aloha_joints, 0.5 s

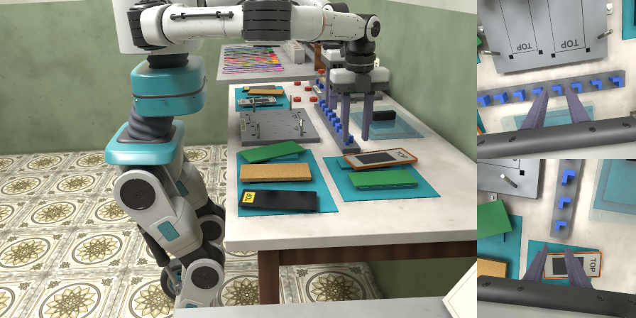R joints 94 41 -102 86 -86 81 -46, 523 -234 56, 0 0 -100, 100 1 0, 39. L joints 96 10 -103 73 -81 81 -118, 516 27 66, 0 0 -100, -1 100 0, 39. Torso joints 343. Base. Camera 247 -1225 437, -2 92 -40, 100 0 -5
[1.674, 0.179, -1.797, 1.276, -1.408, 1.405, -2.064, 0.30, 1.647, 0.710, -1.776, 1.498, -1.497, 1.419, -0.806, 0.30, 0.343, 0.000, 0.000, 0.000]

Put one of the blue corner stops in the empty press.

[1.658, 0.179, -1.806, 1.272, -1.423, 1.386, -2.065, 0.30, 1.647, 0.710, -1.776, 1.497, -1.497, 1.419, -0.807, 0.30, 0.343, 0.000, 0.000, 0.000]
